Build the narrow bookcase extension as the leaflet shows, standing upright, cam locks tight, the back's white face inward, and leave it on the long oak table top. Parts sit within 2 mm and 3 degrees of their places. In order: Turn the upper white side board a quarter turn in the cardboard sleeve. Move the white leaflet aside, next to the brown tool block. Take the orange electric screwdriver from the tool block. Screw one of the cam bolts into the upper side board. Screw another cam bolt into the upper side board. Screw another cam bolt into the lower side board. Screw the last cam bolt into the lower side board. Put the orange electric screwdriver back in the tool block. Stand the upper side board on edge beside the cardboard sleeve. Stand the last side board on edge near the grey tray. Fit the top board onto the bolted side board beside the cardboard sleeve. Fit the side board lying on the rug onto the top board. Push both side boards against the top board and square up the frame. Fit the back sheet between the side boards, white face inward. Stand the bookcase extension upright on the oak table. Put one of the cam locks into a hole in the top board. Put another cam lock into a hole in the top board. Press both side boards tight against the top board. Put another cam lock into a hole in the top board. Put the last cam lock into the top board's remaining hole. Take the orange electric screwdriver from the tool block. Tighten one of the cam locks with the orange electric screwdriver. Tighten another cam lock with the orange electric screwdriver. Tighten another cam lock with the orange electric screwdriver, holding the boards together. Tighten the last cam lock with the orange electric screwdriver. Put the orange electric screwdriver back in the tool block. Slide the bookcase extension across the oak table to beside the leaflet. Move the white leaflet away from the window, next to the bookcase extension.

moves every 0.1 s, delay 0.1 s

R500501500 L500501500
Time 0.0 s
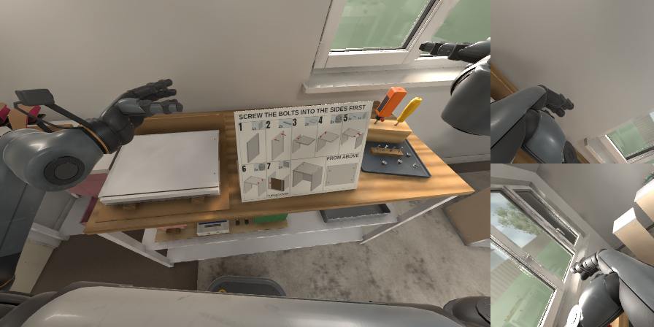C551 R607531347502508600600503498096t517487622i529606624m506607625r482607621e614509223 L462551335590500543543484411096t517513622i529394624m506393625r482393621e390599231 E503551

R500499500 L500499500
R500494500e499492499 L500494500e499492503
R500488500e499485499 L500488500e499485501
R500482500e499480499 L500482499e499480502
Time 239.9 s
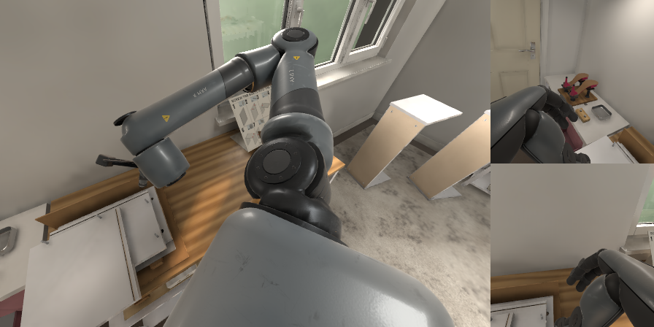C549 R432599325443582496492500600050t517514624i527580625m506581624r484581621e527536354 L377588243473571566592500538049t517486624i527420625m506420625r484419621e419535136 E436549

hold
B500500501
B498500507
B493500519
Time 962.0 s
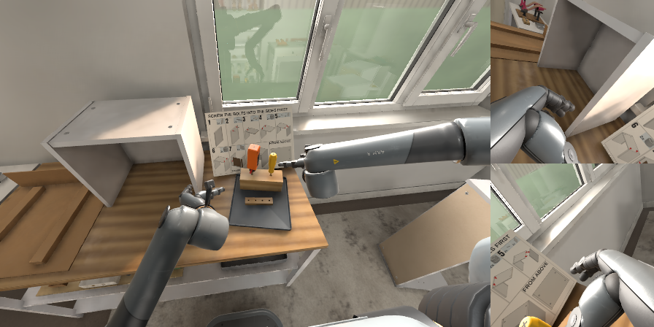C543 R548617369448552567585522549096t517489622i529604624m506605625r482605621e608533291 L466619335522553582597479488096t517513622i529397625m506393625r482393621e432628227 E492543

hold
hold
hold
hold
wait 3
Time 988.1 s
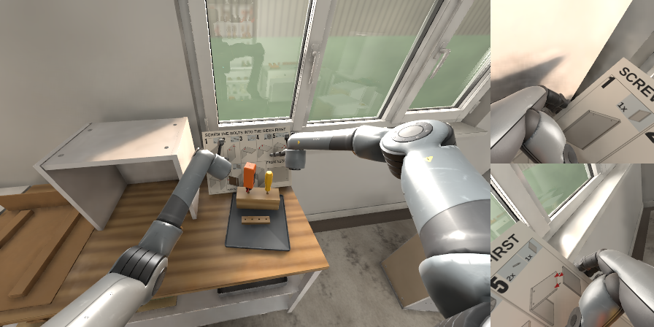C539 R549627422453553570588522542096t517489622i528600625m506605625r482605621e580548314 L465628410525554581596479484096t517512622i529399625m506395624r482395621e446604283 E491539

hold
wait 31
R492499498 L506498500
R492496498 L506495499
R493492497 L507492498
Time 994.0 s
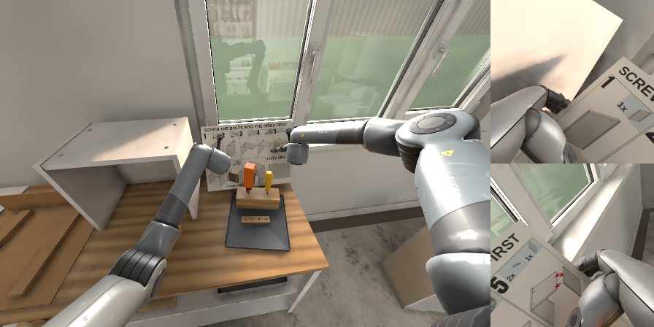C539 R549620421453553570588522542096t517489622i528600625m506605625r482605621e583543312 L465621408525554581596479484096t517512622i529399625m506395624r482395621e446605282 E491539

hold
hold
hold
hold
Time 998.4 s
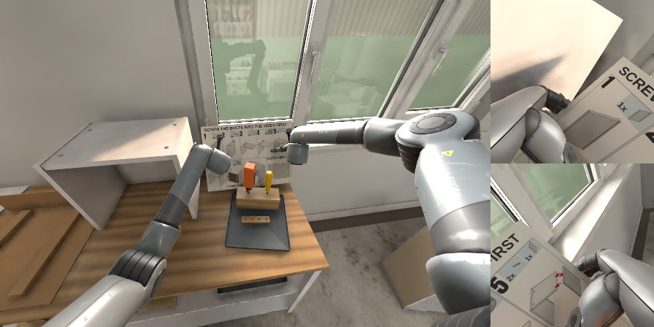C539 R549620421453553570588522542096t517489622i528600625m506605625r482605621e583543312 L465621408525554581596479484096t517512622i529399625m506395624r482395621e446605282 E491539

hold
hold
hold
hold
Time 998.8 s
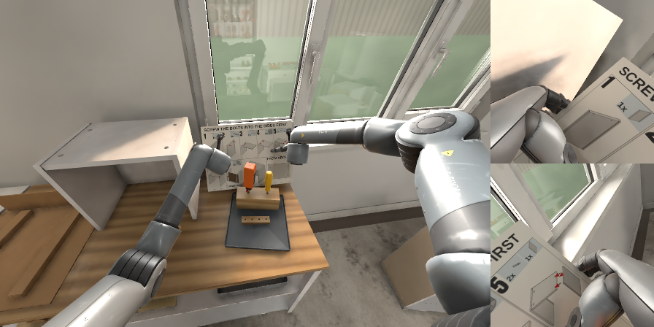C539 R549620421453553570588522542096t517489622i528600625m506605625r482605621e583543312 L465621408525554581596479484096t517512622i529399625m506395624r482395621e446605282 E491539

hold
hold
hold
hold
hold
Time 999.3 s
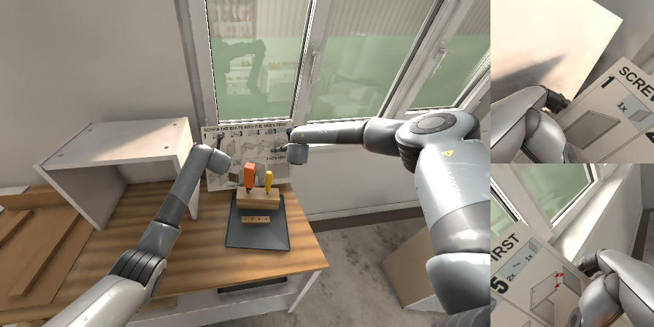C539 R549620421453553570588522542096t517489622i528600625m506605625r482605621e583543312 L465621408525554581596479484096t517512622i529399625m506395624r482395621e446605282 E491539

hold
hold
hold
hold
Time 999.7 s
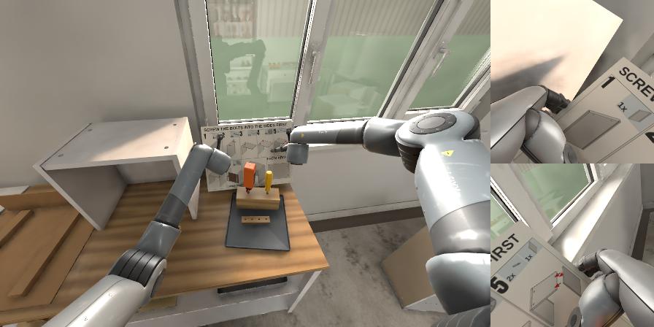C539 R549620421453553570588522542096t517489622i528600625m506605625r482605621e583543312 L465621408525554581596479484096t517512622i529399625m506395624r482395621e446605282 E491539

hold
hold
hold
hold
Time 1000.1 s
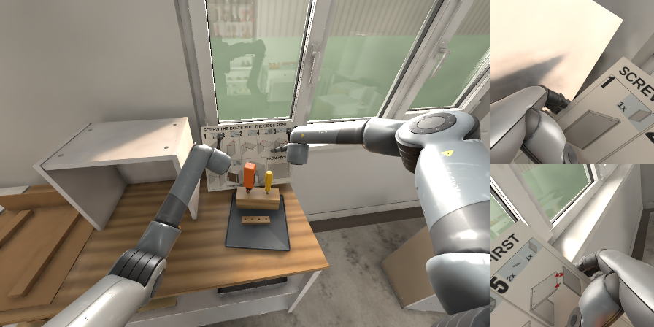C539 R549620421453553570588522542096t517489622i528600625m506605625r482605621e583543312 L465621408525554581596479484096t517512622i529399625m506395624r482395621e446605282 E491539

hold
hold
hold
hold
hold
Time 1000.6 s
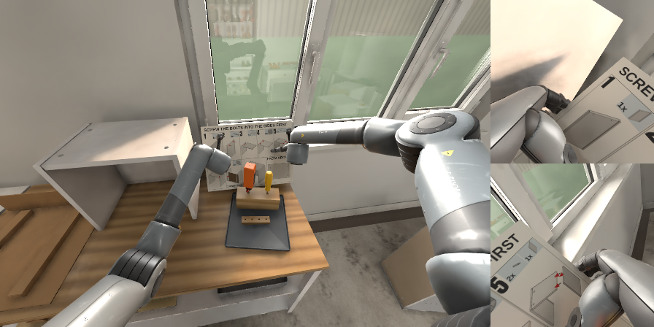C539 R549620421453553570588522542096t517489622i528600625m506605625r482605621e583543312 L465621408525554581596479484096t517512622i529399625m506395624r482395621e446605282 E491539

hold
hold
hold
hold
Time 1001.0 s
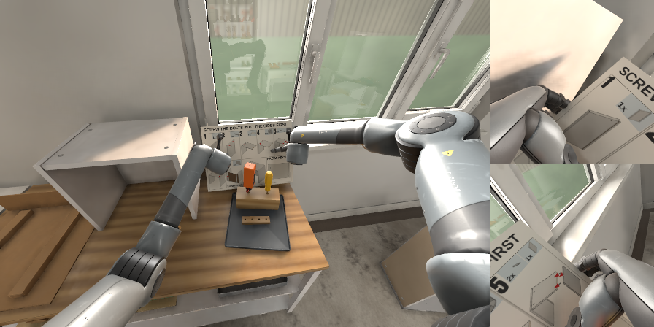C539 R549620421453553570588522542096t517489622i528600625m506605625r482605621e583543312 L465621408525554581596479484096t517512622i529399625m506395624r482395621e446605282 E491539

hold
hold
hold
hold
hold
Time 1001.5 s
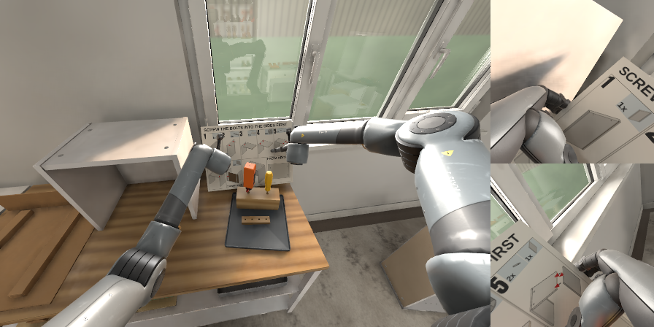C539 R549620421453553570588522542096t517489622i528600625m506605625r482605621e583543312 L465621408525554581596479484096t517512622i529399625m506395624r482395621e446605282 E491539

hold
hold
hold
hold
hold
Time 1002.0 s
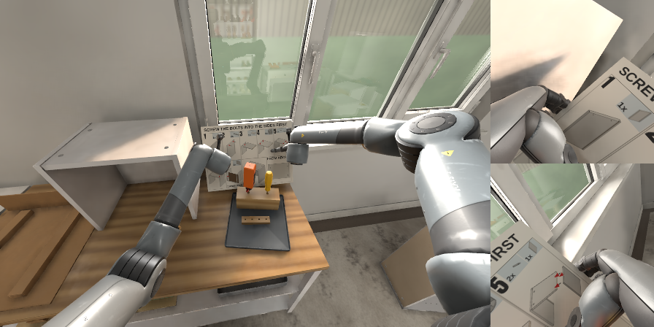C539 R549620421453553570588522542096t517489622i528600625m506605625r482605621e583543312 L465621408525554581596479484096t517512622i529399625m506395624r482395621e446605282 E491539

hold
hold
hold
R493497497 L506496500
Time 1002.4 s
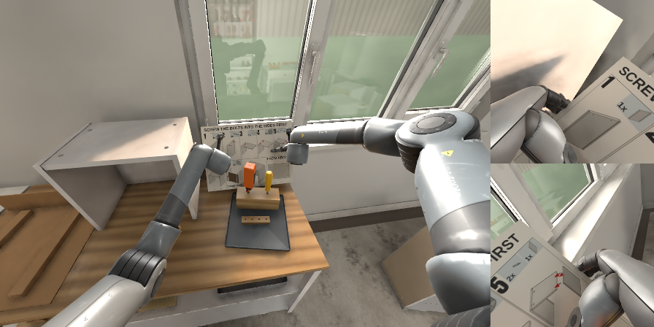C539 R549620421453553570588522542096t517489622i528600625m506605625r482605621e583543312 L465621408525554581596479484096t517512622i529399625m506395624r482395621e446605282 E491539

R493492497 L507491499
R493488497 L507487498
R493487496 L506487497
R493488496 L506487497
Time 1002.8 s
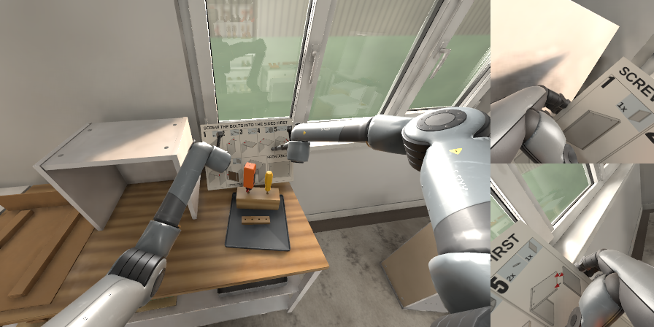C539 R549617420453553570588522542096t517489622i528600625m506605625r482605621e584541311 L465617407525554581596479484096t517512622i529399625m506395624r482395621e446605283 E491539

R493488497 L507487497
R493488496 L507487497
R494488494 L507487496
R494488494 L507488495
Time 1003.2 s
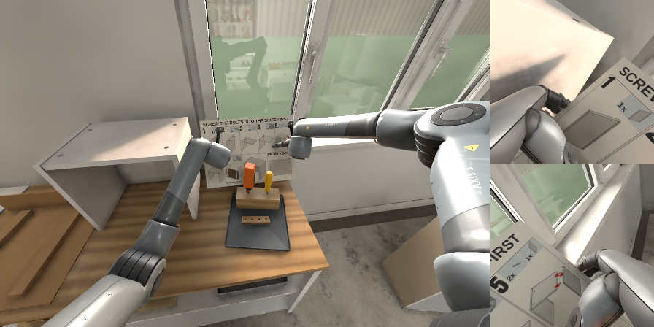C539 R549612418453553570588522542096t517489622i528600625m506605625r482605621e587538310 L466612406525554581596479484096t517512622i529399625m506395624r482395621e445605282 E491539

R493488494 L506487495
R493488496 L506488497
R493489498 L506488499
R493491500 L506490500
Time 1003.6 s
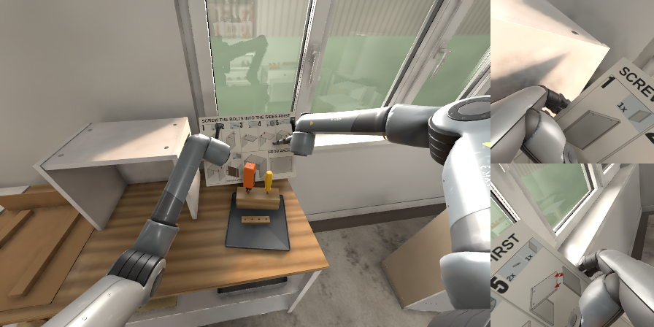C539 R550607417453553570588522542096t517489622i528600625m506605625r482605621e589535308 L466608405525553581596479484096t517512622i529399625m506395624r482395621e445605282 E491539

hold
R493498499
hold
hold
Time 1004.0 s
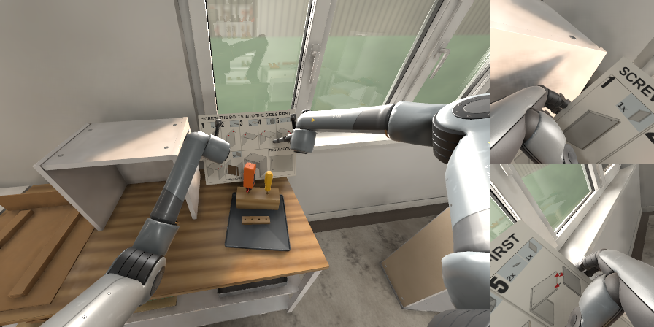C539 R550605417453553570588522542096t517489622i528600625m506605625r482605621e589534307 L466606405525554581596479484096t517512622i529399625m506395624r482395621e445605283 E491539

R493500500
hold
hold
hold
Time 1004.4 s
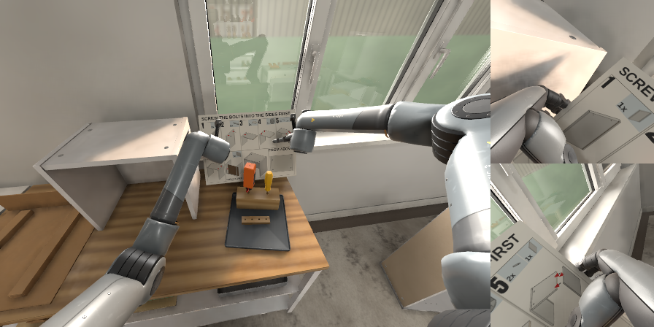C539 R550605417453553570588522542096t517489622i528600625m506605625r482605621e589534307 L466606405525554581596479484096t517512622i529399625m506395624r482395621e445605283 E491539

hold
hold
hold
hold
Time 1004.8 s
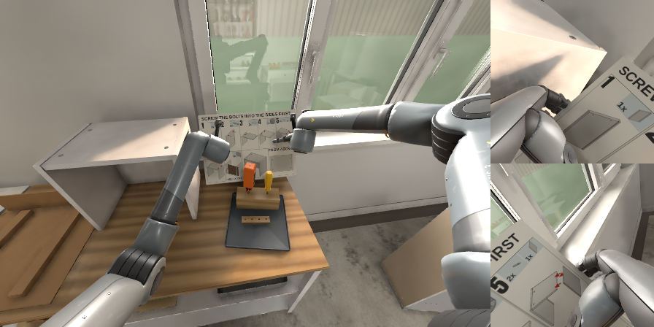C539 R550605417453553570588522542096t517489622i528600625m506605625r482605621e589534307 L466606405525554581596479484096t517512622i529399625m506395624r482395621e445605283 E491539

hold
hold
hold
R493499498 L506497500
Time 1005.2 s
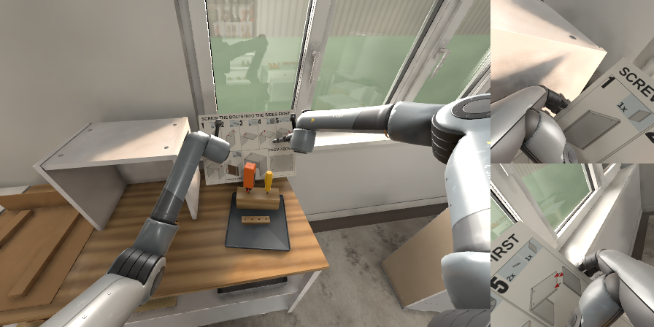C539 R550605417453553570588522542096t517489622i528600625m506605625r482605621e589534307 L466606405525554581596479484096t517512622i529399625m506395624r482395621e445605283 E491539

R493495499e499492500 L506493500e501492502
R493488499e499486500 L506488500e501486501
R493482499e499480500 L506482500e501481501
R493478498e499477499 L506478499e501479502
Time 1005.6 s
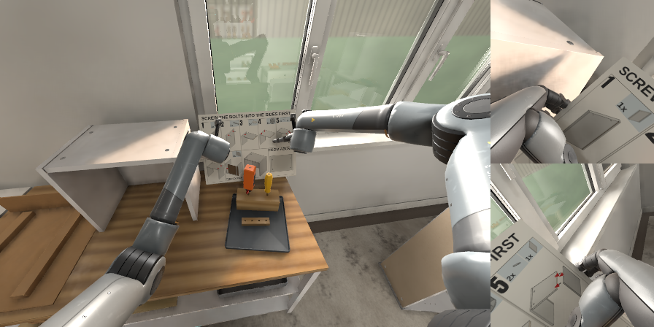C539 R550605417453553570588522542096t517489622i528600625m506605625r482605621e589535307 L466606405525554581596479484096t517512622i529399625m506395624r482395621e445605283 E491539

R493475499e500476499 L506474499e501477503
R493476499e500476499 L506475500e502477502
R493478499e499477500 L506477500e502477502
R493479499e499477500 L506479500e501478501
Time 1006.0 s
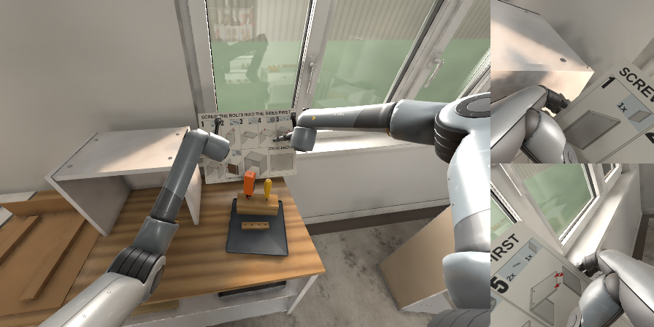C539 R550603417453553570588522542096t517489622i528600625m506605625r482605621e589535307 L466604405525553581596479484096t517512622i529399625m506395624r482395621e445605284 E491539

R493479499e499478500 L506479500e501478501
R493480499e499478500 L506480500e501478501
R493480499e499478500 L506479499e501478501
R493480499e499477500 L506479499e501478501
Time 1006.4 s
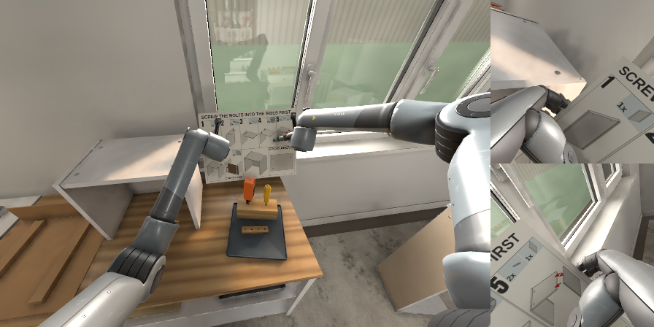C539 R550604417453553570588522542096t517489622i528600625m506605625r482605621e590535307 L466604405525553581596479484096t517512622i529399625m506395624r482395621e445605283 E491539

R493479499e499477500 L506478500e502478501
R493479499e499477500 L506479500e502478502
R493480499e499478500 L506480500e501478501
R493479499e499477500 L506479500e501478501
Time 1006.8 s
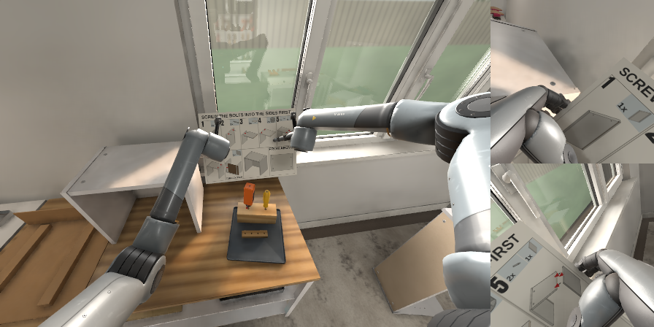C539 R550603417453553570588522542096t517489622i528600625m506605625r482605621e589535307 L466604405525554581596479484096t517512622i529399625m506395624r482395621e445605283 E491539

R493480499e499478500 L506479500e501478501
R493480499e499478500 L506479499e501479501
R493480499e499478500 L506480499e501479501
R492482499e498479501 L506482500e501479501
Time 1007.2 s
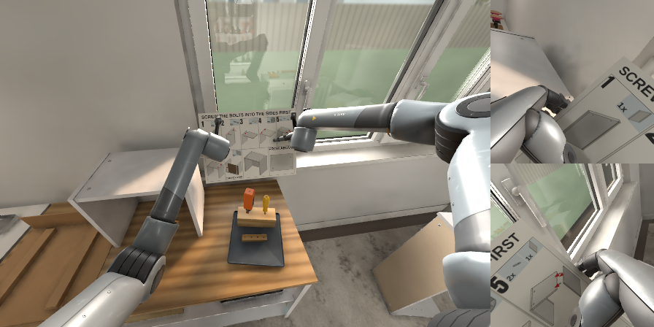C539 R550604417453553570588522542096t517489622i528600625m506605625r482605621e590535307 L466604405525553581596479484096t517512622i529399625m506395624r482395621e445605283 E491539

R492487499e497482502 L506487500e501481500
R493494499e498489501 L506493500e501488500
Re499495500
L506500500
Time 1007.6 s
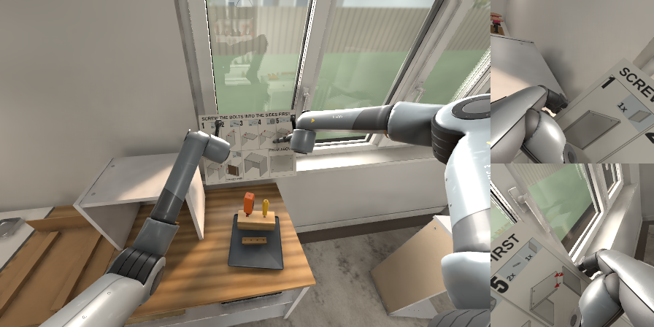C539 R550605417453553570588522542096t517489622i528600625m506605625r482605621e589535307 L466606405525553581596479484096t517512622i529399625m506395624r482395621e445604283 E491539

hold
hold
hold
hold
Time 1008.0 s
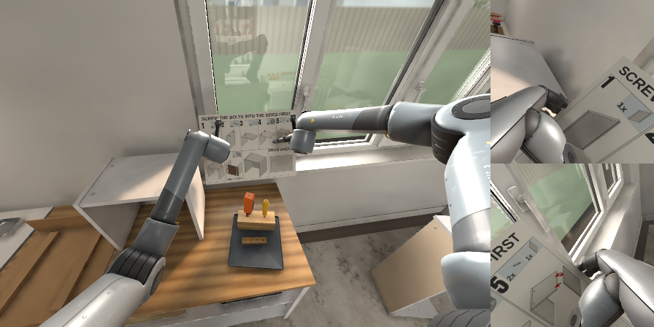C539 R550606417453553570588522542096t517489622i528600625m506605625r482605621e589535307 L466606405525554581596479484096t517512622i529399625m506395624r482395621e445604283 E491539

hold
R493499499
hold
hold
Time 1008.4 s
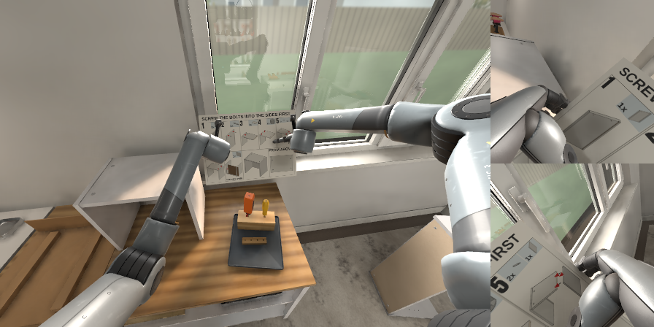C539 R550605417453553570588522542096t517489622i528600625m506605625r482605621e589534307 L466606405525554581596479484096t517512622i529399625m506395624r482395621e445604283 E491539

hold
hold
hold
hold
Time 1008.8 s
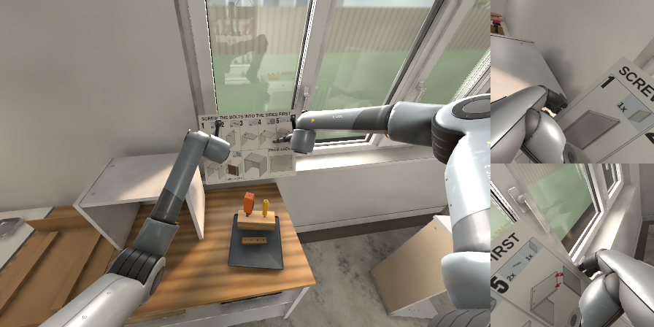C539 R550605417453553570588522542096t517489622i528600625m506605625r482605621e589534307 L466606405525553581596479484096t517512622i529399625m506395624r482395621e445604283 E491539

hold
hold
hold
hold
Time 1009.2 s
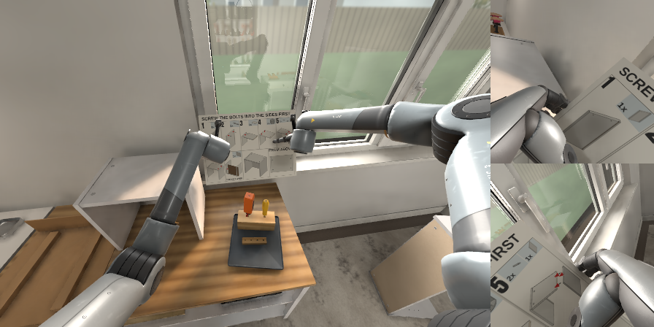C539 R550605417453553570588522542096t517489622i528600625m506605625r482605621e589534307 L466606405525554581596479484096t517512622i529399625m506395624r482395621e445604283 E491539

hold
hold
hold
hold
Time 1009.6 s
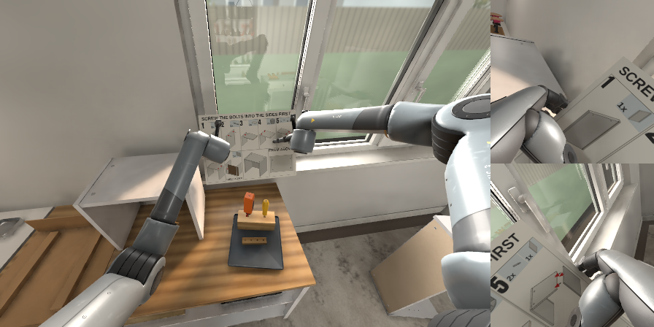C539 R550605417453553570588522542096t517489622i528600625m506605625r482605621e589534307 L466606405525554581596479484096t517512622i529399625m506395624r482395621e445604283 E491539

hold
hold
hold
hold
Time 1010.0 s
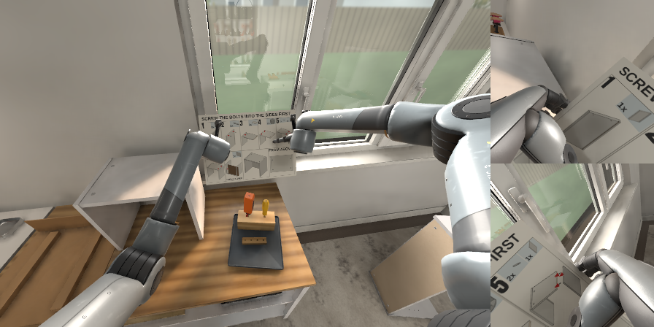C539 R550605417453553570588522542096t517489622i528600625m506605625r482605621e589534307 L466606405525554581596479484096t517512622i529399625m506395624r482395621e445604283 E491539

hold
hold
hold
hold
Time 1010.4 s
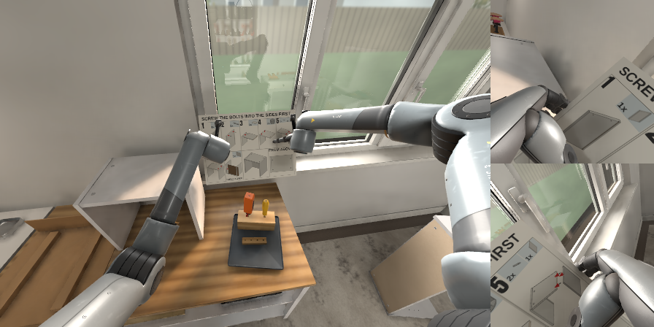C539 R550605417453553570588522542096t517489622i528600625m506605625r482605621e589534307 L466606405525554581596479484096t517512622i529399625m506395624r482395621e445604283 E491539

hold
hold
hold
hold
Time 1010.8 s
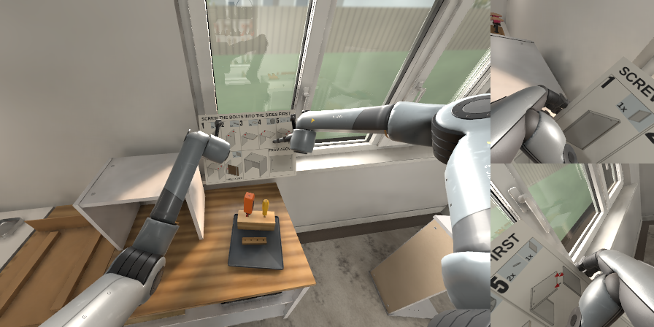C539 R550605417453553570588522542096t517489622i528600625m506605625r482605621e589534307 L466606405525554581596479484096t517512622i529399625m506395624r482395621e445604283 E491539

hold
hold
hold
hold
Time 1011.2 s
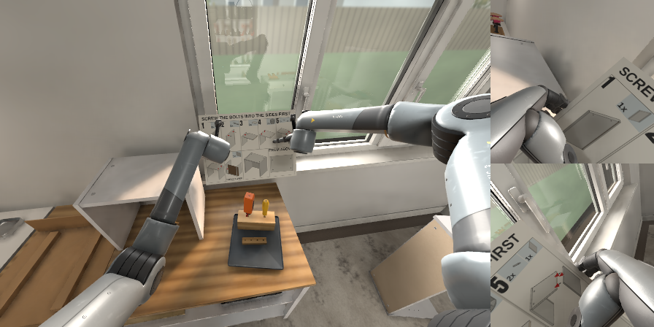C539 R550605417453553570588522542096t517489622i528600625m506605625r482605621e589534307 L466606405525554581596479484096t517512622i529399625m506395624r482395621e445604283 E491539

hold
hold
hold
R493499498
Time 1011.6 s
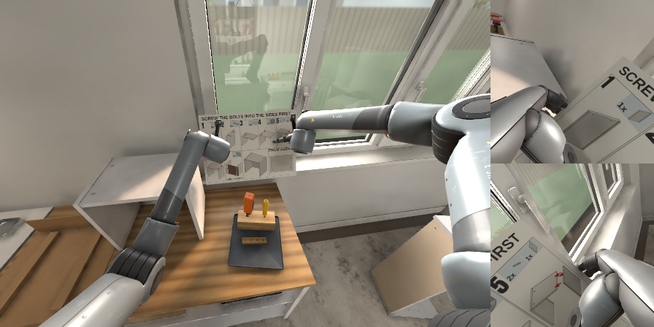C539 R550605417453553570588522542096t517489622i528600625m506605625r482605621e589534307 L466606405525554581596479484096t517512622i529399625m506395624r482395621e445604283 E491539

R494499492 L507499493
R496499484 L508499485
R497499476 L509498477
R498497471 L510497471
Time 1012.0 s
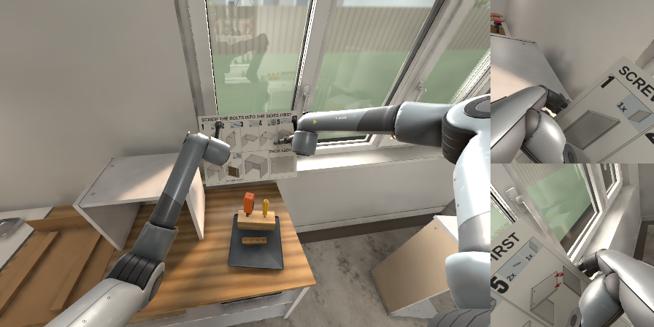C539 R550605413453553570588522542096t517489622i528600625m506605625r482605621e591533305 L466606401525554581596479484096t517512622i529399625m506395624r482395621e445606281 E491539

R498497468 L511497469
R498498468 L511498469
R498499469 L510499470
R498499471 L510499471
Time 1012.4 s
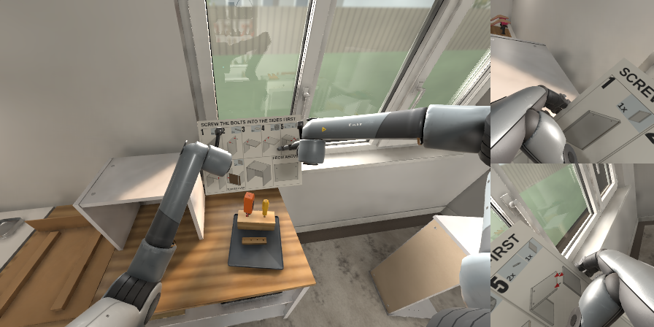C539 R552604400453553570588522542096t517489622i528600625m506605625r482605621e599531299 L468605388525553581596479484096t517512622i529399625m506395624r482395621e444613274 E491539

R497499474 L509499474
R496499479 L509499479
R495499487 L507500487
hold
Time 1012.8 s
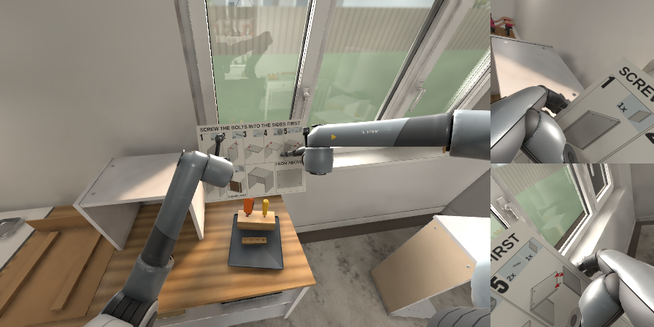C539 R553604391453553570588522542096t517489622i528600625m506605625r482605621e605530293 L470604378525553581596479484096t517512622i529399625m506395624r482395621e443618268 E491539

R494501499
hold
hold
L506499499
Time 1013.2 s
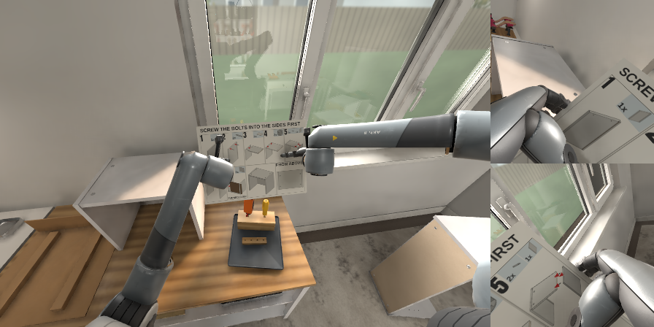C539 R553604390453553570588522542096t517489622i528600625m506605625r482605621e605530292 L470605377525554581596479484096t517512622i528399625m506395624r482395621e443619266 E491539

R494499498501498500500
hold
hold
B500500499
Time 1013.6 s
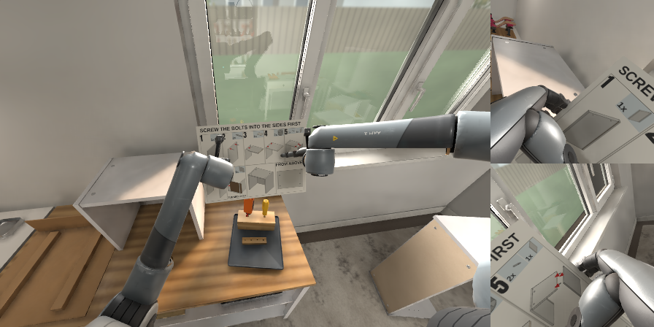C539 R553604390452553570588522543096t517489622i528600625m506605625r482605621e605530292 L470604378525553581596479484096t517512622i529399625m506395624r482395621e443619267 E491539

B500500496
R494500499 B500500493
B499500490
B499500488
